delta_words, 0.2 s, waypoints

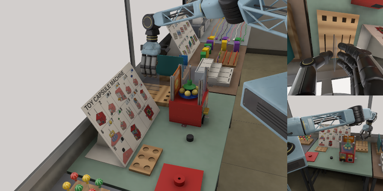R -1 654 1319, -8 98 -18, -36 -20 -91, 13, tips 0 -19 176, 30 17 178, 0 17 178, -30 17 178. Camera 785, -3 52 85, 100 7 0

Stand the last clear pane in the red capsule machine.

R right 0 close 5t500504500i500496500m500496500r500495500
